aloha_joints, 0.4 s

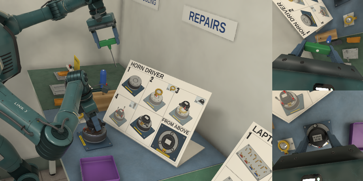R joints 56 31 -69 117 -134 96 62, 433 -78 80, 34 6 -94, 21 -98 1, 63. L joints 102 38 -75 98 87 -99 128, 511 149 337, 34 -6 -94, -87 36 -34, 75. Torso joints 384. Base. Camera 293 -1089 707, 25 87 -42, 97 -24 9
[1.786, 0.657, -1.301, 1.706, 1.518, -1.720, 2.234, 0.69, 0.974, 0.541, -1.204, 2.046, -2.341, 1.670, 1.088, 0.57, 0.384, 0.000, 0.000, 0.000]

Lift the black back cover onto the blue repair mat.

[1.787, 0.657, -1.301, 1.707, 1.518, -1.720, 2.235, 0.60, 0.989, 0.542, -1.190, 2.056, -2.321, 1.689, 1.088, 0.48, 0.384, 0.000, 0.000, 0.000]
